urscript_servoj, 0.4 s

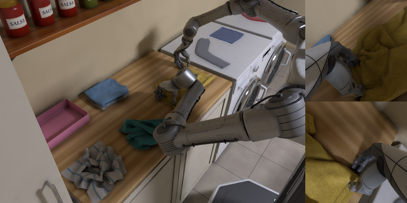R joints 82 58 -111 63 -68 46 -166, 684 -351 27, -42 -1 -91, 91 2 -42, 35, tips 14 25 134, 25 76 135, 7 77 135, -11 77 132. L joints 53 24 -72 103 20 -82 78, 619 -36 17, 1 0 -100, -99 16 -1, 60, tips 12 -13 134, 25 -89 135, 7 -88 135, -12 -89 131. Torso joints 768. Base. Camera 128 864 915, 41 -63 -67, -84 -54 0
servoj([1.4276, 1.0048, -1.9413, 1.0997, -1.1902, 0.8068, -2.9024]) # right
rq_move(168) # right
set_thumb([0.014, 0.025, 0.134]) # right
set_index([0.025, 0.076, 0.135]) # right
set_middle([0.007, 0.077, 0.135]) # right
set_ring([-0.011, 0.077, 0.132]) # right
servoj([0.9272, 0.4255, -1.2589, 1.7999, 0.3538, -1.4253, 1.3592]) # left
rq_move(108) # left
set_thumb([0.012, -0.013, 0.134]) # left
set_index([0.025, -0.089, 0.135]) # left
set_middle([0.007, -0.088, 0.135]) # left
set_ring([-0.012, -0.089, 0.131]) # left
set_torso([0.768])
set_base([0.000, 0.000, 0.0000])

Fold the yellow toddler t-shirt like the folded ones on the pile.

servoj([1.4298, 1.0172, -1.9471, 1.1298, -1.2040, 0.7959, -2.8821]) # right
rq_move(200) # right
set_thumb([0.015, 0.038, 0.131]) # right
set_index([0.024, 0.070, 0.134]) # right
set_middle([0.007, 0.073, 0.134]) # right
set_ring([-0.011, 0.071, 0.132]) # right
servoj([0.9263, 0.4260, -1.2589, 1.7965, 0.3594, -1.4225, 1.3561]) # left
rq_move(107) # left
set_thumb([0.012, -0.012, 0.133]) # left
set_index([0.024, -0.089, 0.135]) # left
set_middle([0.007, -0.089, 0.135]) # left
set_base([0.000, 0.000, 0.0002])
